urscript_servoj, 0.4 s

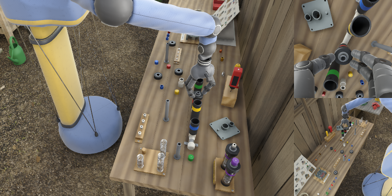R joints 94 45 -115 86 -67 4 -67, 832 -392 162, 1 0 -100, -95 -32 -1, 40, tips 0 -32 177, 15 31 178, -15 30 178. Torso joints 867. Base. Camera 720 -1337 1019, -11 70 -70, 99 16 0
servoj([1.6386, 0.7818, -2.0154, 1.5027, -1.1711, 0.0647, -1.1685])
rq_move(188)
set_thumb([0.000, -0.032, 0.177])
set_index([0.015, 0.031, 0.178])
set_middle([-0.015, 0.030, 0.178])
set_torso([0.867])
set_base([0.000, 0.000, 0.0000])

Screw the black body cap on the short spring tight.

servoj([1.5639, 0.7974, -1.9011, 1.4865, -1.2318, 0.0114, -0.3979])
rq_move(216)
set_thumb([0.000, -0.026, 0.176])
set_index([0.015, 0.028, 0.178])
set_middle([-0.015, 0.028, 0.178])
set_torso([0.872])
set_base([0.000, 0.000, 0.0001])
